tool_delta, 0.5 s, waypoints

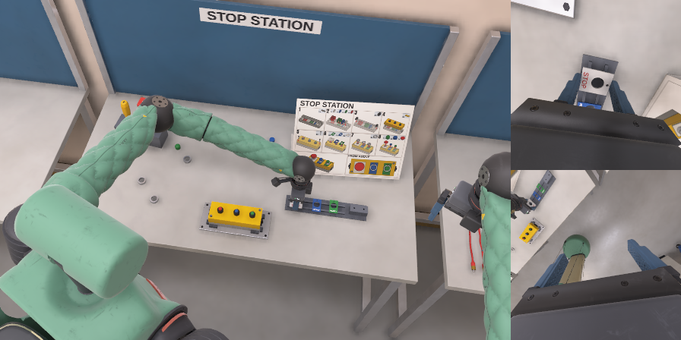R 442 877 424, 0 100 0, 80 0 -59, 110. L 175 1491 839, 0 100 0, 17 0 99, 52. Base. Camera 1525, 1 84 54, 100 -2 0

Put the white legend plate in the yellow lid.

R500499500 L574496455500500500490 B500500500
